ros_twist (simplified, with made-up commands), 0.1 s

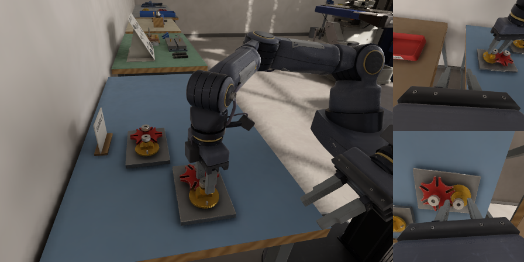R 616 -19 76, 0 0 -100, -10 100 0, 42. L 476 160 138, 81 -9 -58, -10 -99 1, 38. Camera 759 355 465, -26 -81 -53, -96 29 2

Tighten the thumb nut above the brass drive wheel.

right_twist: {linear: {x: 0.000, y: -0.003, z: 0.007}, angular: {x: -0.01, y: 0.02, z: 0.85}}
right_gripper: {position: 0.042}
left_twist: {linear: {x: 0.000, y: 0.000, z: 0.000}, angular: {x: 0.00, y: 0.00, z: 0.00}}
left_gripper: {position: 0.038}
